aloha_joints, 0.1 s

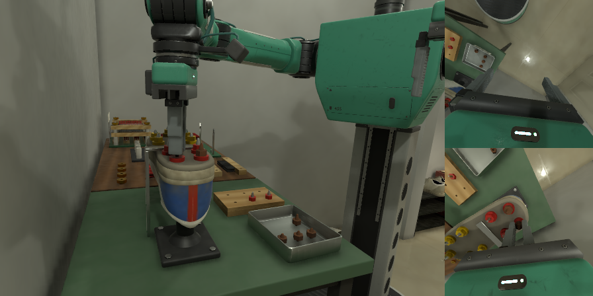R joints 93 10 -94 54 -86 88 -90, 753 -57 195, 0 0 -100, 72 69 0, 15. L joints 116 57 -102 121 107 -91 63, 474 253 295, -1 0 -100, 0 100 0, 110. Torso joints 635. Camera 1001 299 286, -68 -70 -21, -72 69 4
[2.023, 0.986, -1.788, 2.115, 1.866, -1.587, 1.103, 1.00, 1.620, 0.177, -1.642, 0.947, -1.498, 1.542, -1.565, 0.14, 0.635]

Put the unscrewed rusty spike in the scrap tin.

[2.024, 0.987, -1.788, 2.116, 1.866, -1.587, 1.105, 1.00, 1.619, 0.180, -1.629, 0.949, -1.505, 1.552, -2.066, 0.00, 0.635]
